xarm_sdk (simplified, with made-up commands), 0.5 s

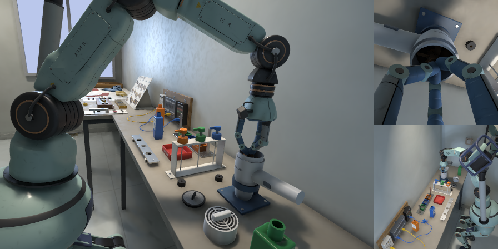R 446 -246 154, 0 0 -100, 17 99 -1, 0, tips 0 -2 142, 9 3 146, -8 3 146. Base. Camera 61 -588 351, 45 85 -28, 89 -44 8
arm.set_servo_cartesian([446.3, -245.7, 154.1, -179.7, 0.0, 170.5])
arm.set_gripper_position(0)
arm.move_thumb(0.0, -2.4, 141.8)
arm.move_index(8.7, 3.1, 146.3)
arm.move_middle(-8.4, 3.1, 146.1)
base.move(0.0, 0.0, 0.0)

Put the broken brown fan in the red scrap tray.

arm.set_servo_cartesian([446.0, -247.7, 154.1, -179.7, 0.1, 170.5])
arm.move_thumb(0.0, -4.2, 142.2)
arm.move_index(-1.4, -0.2, 140.3)
arm.move_middle(1.0, -0.2, 140.2)
base.move(0.0, -0.1, 0.0)
